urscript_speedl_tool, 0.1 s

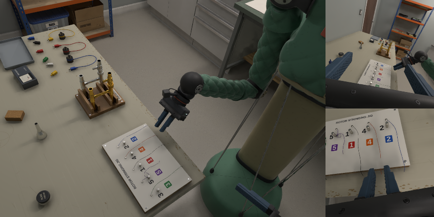R 61 766 589, -50 75 -44, -65 0 76, 19. L 181 514 188, -69 9 72, 71 -5 70, 110. Camera 1684, 7 74 67, 100 -9 0

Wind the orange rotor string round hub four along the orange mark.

speedl(in_tool([-0.037, -0.004, 0.033, -0.02, -0.12, -0.02]), a=5) # right
rq_move(211) # right
speedl(in_tool([0.000, 0.000, 0.000, 0.00, 0.00, 0.00]), a=5) # left
rq_move(0) # left
